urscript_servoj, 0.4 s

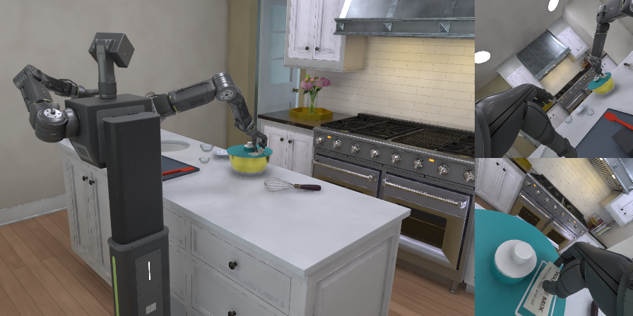R joints 57 136 -111 90 -120 31 -89, -38 -768 137, -2 -7 -100, -25 -97 7, 10, tips 13 24 104, 12 58 105, 5 36 62, -8 34 55, -18 33 50. L joints 118 -5 -127 64 36 52 81, 475 -223 357, -18 -56 -81, 23 78 -58, 81, tips 13 11 103, 18 -89 104, 3 -90 105, -10 -89 102, -24 -88 86. Torso joints 843. Base. Camera -1365 780 711, 66 -69 -29, -72 -69 2
servoj([1.0021, 2.3806, -1.9453, 1.5779, -2.0931, 0.5331, -1.5517]) # right
rq_move(223) # right
set_thumb([0.013, 0.024, 0.104]) # right
set_index([0.012, 0.058, 0.105]) # right
set_middle([0.005, 0.036, 0.062]) # right
set_ring([-0.008, 0.034, 0.055]) # right
set_little([-0.018, 0.033, 0.050]) # right
servoj([2.0522, -0.0872, -2.2172, 1.1085, 0.6256, 0.9148, 1.4166]) # left
rq_move(0) # left
set_thumb([0.013, 0.011, 0.103]) # left
set_index([0.018, -0.089, 0.104]) # left
set_middle([0.003, -0.090, 0.105]) # left
set_ring([-0.010, -0.089, 0.102]) # left
set_little([-0.024, -0.088, 0.086]) # left
set_torso([0.843])
set_base([0.000, 0.000, 0.0000])

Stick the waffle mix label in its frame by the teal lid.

servoj([1.0146, 2.3729, -1.9581, 1.5745, -2.1110, 0.5335, -1.5358]) # right
rq_move(228) # right
set_index([0.012, 0.055, 0.105]) # right
set_ring([-0.008, 0.034, 0.054]) # right
set_little([-0.018, 0.033, 0.049]) # right
servoj([2.0519, -0.0877, -2.2173, 1.1076, 0.6255, 0.9150, 1.4170]) # left
set_index([0.018, -0.089, 0.105]) # left
set_middle([0.004, -0.089, 0.105]) # left
set_ring([-0.010, -0.090, 0.102]) # left
set_little([-0.023, -0.087, 0.086]) # left
